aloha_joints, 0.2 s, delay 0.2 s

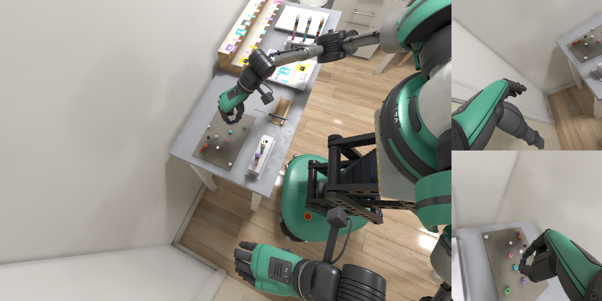R joints 46 28 -43 105 41 -77 23, 522 -42 920, -3 9 -100, 88 47 1, 3, tips 15 33 124, 16 58 126, 7 44 67, -10 41 59, -22 40 54. L joints -4 42 35 143 54 -102 16, 356 347 1017, 0 0 -100, -100 0 0, 96, tips 15 12 123, 21 -106 124, 4 -106 125, -13 -107 122, -28 -104 102. Torso joints 269. Base. Camera 405 320 1537, 17 -36 -92, -97 -22 -10
[-0.076, 0.727, 0.615, 2.492, 0.943, -1.775, 0.277, 1.00, 0.015, 0.012, 0.123, 0.021, -0.106, 0.124, 0.004, -0.106, 0.125, -0.013, -0.107, 0.122, -0.028, -0.104, 0.102, 0.802, 0.495, -0.748, 1.839, 0.709, -1.339, 0.402, 0.03, 0.015, 0.033, 0.124, 0.016, 0.058, 0.126, 0.007, 0.044, 0.067, -0.010, 0.041, 0.059, -0.022, 0.040, 0.054, 0.269, 0.000, 0.000, 0.000]

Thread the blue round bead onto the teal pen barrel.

[-0.076, 0.727, 0.616, 2.492, 0.943, -1.775, 0.277, 1.00, 0.015, 0.012, 0.123, 0.021, -0.106, 0.124, 0.004, -0.106, 0.125, -0.013, -0.107, 0.122, -0.028, -0.104, 0.102, 0.846, 0.434, -0.770, 2.065, 0.657, -1.580, 0.617, 0.00, 0.015, 0.040, 0.123, 0.017, 0.051, 0.124, 0.006, 0.044, 0.067, -0.011, 0.042, 0.059, -0.021, 0.041, 0.054, 0.269, 0.000, 0.000, 0.000]
